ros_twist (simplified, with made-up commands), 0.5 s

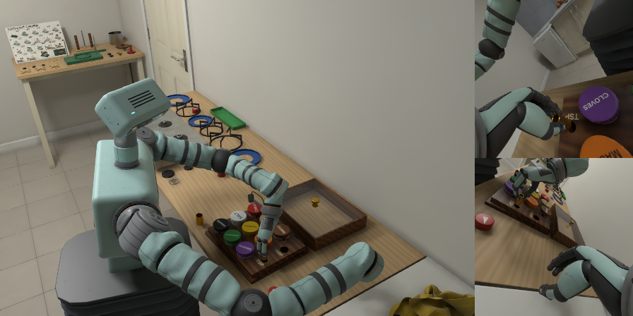R 558 -314 91, 0 0 -100, 26 97 0, 26, tips 13 20 105, 20 59 105, 5 59 105. L 396 -115 73, 1 0 -100, 50 87 1, 10, tips 13 -29 104, 20 -51 105, 6 -52 105. Base. Camera 117 -1016 969, 19 84 -51, 97 -25 -4

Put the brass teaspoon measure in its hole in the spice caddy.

right_twist: {linear: {x: 0.000, y: 0.004, z: 0.000}, angular: {x: 0.00, y: 0.00, z: 0.00}}
right_gripper: {position: 0.026}
right_thumb: {thumb_x: 0.000, thumb_y: 0.000, thumb_z: 0.000}
right_index: {index_x: 0.000, index_y: 0.000, index_z: 0.000}
right_middle: {middle_x: 0.000, middle_y: 0.000, middle_z: 0.000}
left_twist: {linear: {x: 0.001, y: 0.005, z: -0.001}, angular: {x: 0.00, y: 0.00, z: 0.00}}
left_gripper: {position: 0.000}
left_thumb: {thumb_x: 0.000, thumb_y: 0.000, thumb_z: 0.000}
left_index: {index_x: 0.000, index_y: 0.000, index_z: 0.000}
left_middle: {middle_x: 0.000, middle_y: 0.000, middle_z: 0.000}
cmd_vel: {linear: {x: 0.000, y: 0.000}, angular: {z: 0.000}}
